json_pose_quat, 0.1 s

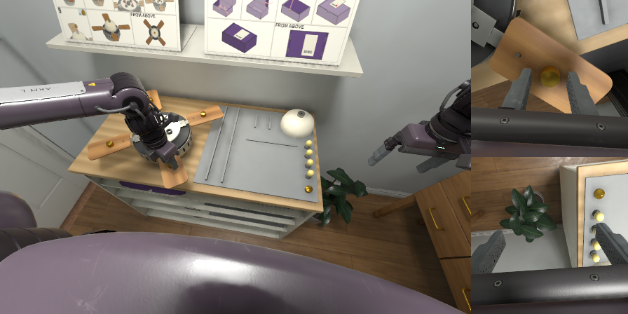R 434 -357 1092, 0 0 -100, 0 100 0, 110. L 404 297 955, 0 -1 -100, -42 -91 1, 42. Base. Head 10 57. Camera 124 12 1497, 53 10 -84, 18 -98 0
{"right": {"position": [0.434, -0.357, 1.092], "rotation": [0.001, 0.000, -1.000, 0.001], "gripper": 0.110}, "left": {"position": [0.404, 0.297, 0.955], "rotation": [0.004, 0.977, -0.214, 0.000], "gripper": 0.042}, "base": [0.000, 0.000, 0.000], "head": [0.180, 0.994]}

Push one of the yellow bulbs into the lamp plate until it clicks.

{"right": {"rotation": [0.001, 0.000, -1.000, 0.000]}, "left": {"position": [0.404, 0.294, 0.968], "rotation": [-0.002, 0.977, -0.214, 0.001]}}
